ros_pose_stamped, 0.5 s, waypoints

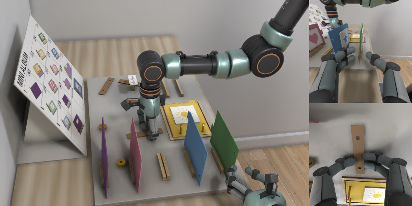R 504 -244 813, 0 0 -100, 12 -99 0, 17, tips 0 -20 129, 12 14 130, -12 14 130. L 322 27 893, 7 -98 -17, -100 -6 -8, 24, tips 0 21 145, 12 -20 146, -12 -20 147. Base. Camera 669 601 1554, -17 -79 -59, -98 19 3
right_pose: {position: {x: 0.5037, y: -0.2440, z: 0.8131}, orientation: {x: -0.998, y: -0.061, z: -0.001, w: 0.001}}
right_gripper: {position: 0.0169}
right_thumb: {thumb_x: 0.0000, thumb_y: -0.0199, thumb_z: 0.1291}
right_index: {index_x: 0.0115, index_y: 0.0142, index_z: 0.1301}
right_middle: {middle_x: -0.0115, middle_y: 0.0140, middle_z: 0.1300}
left_pose: {position: {x: 0.3221, y: 0.0268, z: 0.8932}, orientation: {x: 0.540, y: -0.543, z: 0.489, w: 0.419}}
left_gripper: {position: 0.0240}
left_thumb: {thumb_x: 0.0000, thumb_y: 0.0214, thumb_z: 0.1450}
left_index: {index_x: 0.0115, index_y: -0.0197, index_z: 0.1461}
left_middle: {middle_x: -0.0115, middle_y: -0.0197, middle_z: 0.1465}
base: {forward: 0.0000, left: 0.0000, turn_left: 0.000}

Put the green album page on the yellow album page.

right_pose: {position: {x: 0.4901, y: -0.2494, z: 0.8434}, orientation: {x: -0.998, y: -0.057, z: -0.003, w: 0.005}}
right_gripper: {position: 0.0012}
right_thumb: {thumb_x: 0.0000, thumb_y: -0.0141, thumb_z: 0.1273}
right_index: {index_x: 0.0115, index_y: 0.0101, index_z: 0.1284}
right_middle: {middle_x: -0.0115, middle_y: 0.0100, middle_z: 0.1284}
left_pose: {position: {x: 0.3262, y: -0.0136, z: 0.8863}, orientation: {x: 0.537, y: -0.543, z: 0.492, w: 0.419}}
left_gripper: {position: 0.0241}
left_thumb: {thumb_x: 0.0000, thumb_y: 0.0215, thumb_z: 0.1450}
left_index: {index_x: 0.0115, index_y: -0.0198, index_z: 0.1461}
left_middle: {middle_x: -0.0115, middle_y: -0.0206, middle_z: 0.1462}
